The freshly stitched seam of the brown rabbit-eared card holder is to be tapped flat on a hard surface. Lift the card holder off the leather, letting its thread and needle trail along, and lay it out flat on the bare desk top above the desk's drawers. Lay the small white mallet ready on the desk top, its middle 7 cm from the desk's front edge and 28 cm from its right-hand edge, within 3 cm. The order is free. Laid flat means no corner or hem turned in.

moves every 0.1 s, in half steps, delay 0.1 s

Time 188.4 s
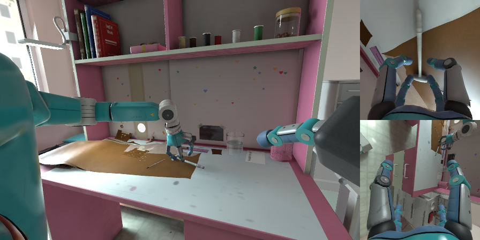C513 R532527281490565575579459546126t500427623i572500623m500572623r428500623e553544192 L497580420520594527512525404043t500528623i529500623m500471623r471500623e416524389

L502524508t500499500i498500500m500502500r502500500
L503518505t500495499i492500498m500508498r508500498
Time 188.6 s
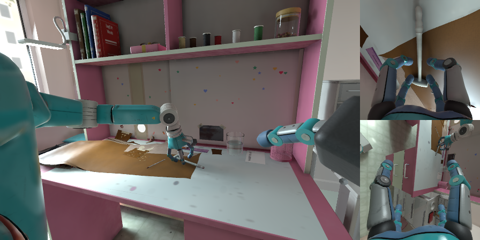C513 R532527281490565575579459546126t500427623i572500623m500572623r428500623e553544192 L497583420520594527512525404036t500524622i525500622m500475622r475500622e417526389

L501510502t500502501i502500501m500498501r498500501
Lt500504502
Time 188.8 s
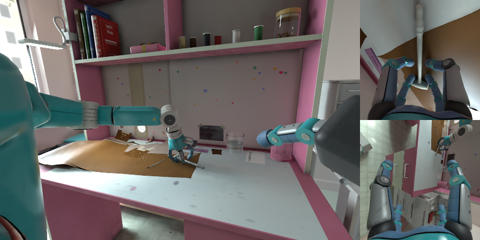C513 R532527281490565575579459546126t500427623i572500623m500572623r428500623e553544192 L498583421520594527512525404033t500523621i524500622m500476622r476500622e417526389

Lt500506503r496500502
Lt500506503r496500502
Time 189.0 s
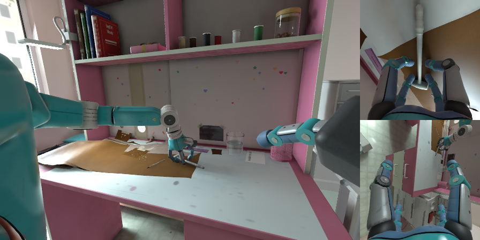C513 R532527281490565575579459546126t500427623i572500623m500572623r428500623e553544192 L498583421521594527512525404035t500523621i526500623m500474623r476500622e417526389

Lt500501502i497500500m500503500r500500501
L498508501500498500500t500498501i496500500m500504500r502500501
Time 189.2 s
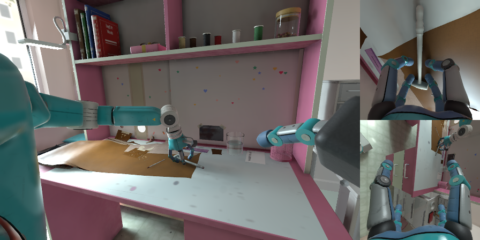C513 R532527281490565575579459546126t500427623i572500623m500572623r428500623e553544192 L498583421521594527512525404036t500523622i526500623m500474623r476500622e417526389

Lr503500501
Lt500497501i496500500m500504500r503500501
